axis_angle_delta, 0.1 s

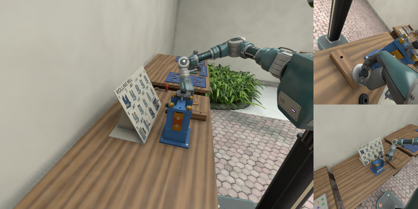R 426 -342 875, -1 -1 -100, -35 94 0, 22, tips 15 28 124, 24 65 125, 6 66 125, -9 40 58, -21 40 53. Base. Camera 533 618 1362, 7 -87 -49, -99 -12 8

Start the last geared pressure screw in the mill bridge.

position: 0.0 0.0 1.1; rotation: 0.19 0.98 0.07 0.1; gripper: 0.8; thumb: 0.2 2.4 -0.8; index: -0.2 -1.2 -0.4; middle: 0.0 -1.0 -0.4; ring: -0.1 0.1 -0.1; little: 0.0 0.0 -0.1
base: 0.0 0.0 0.0
